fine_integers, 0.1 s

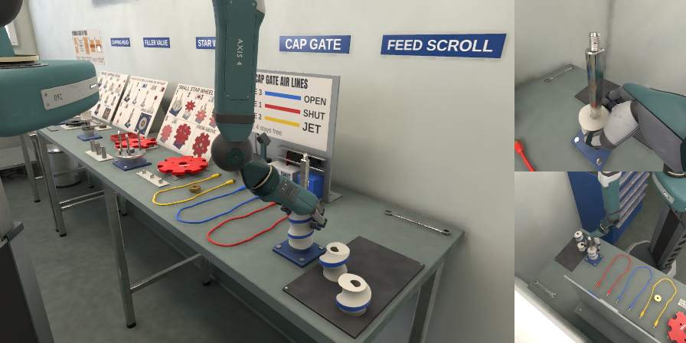R 549 110 913, 24 55 -80, 81 -56 -14, 44, tips 16 16 124, 24 74 125, 7 76 125. Camera 390 -533 1268, 9 93 -36, 100 -9 1
54863,11033,91273,-23698,-11732,-6783,4397,1606,1596,12419,2395,7357,12543,696,7629,12489

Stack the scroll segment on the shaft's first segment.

54765,11094,91063,-23689,-11695,-6738,2872,1621,2896,12219,2300,6958,12443,603,6928,12388
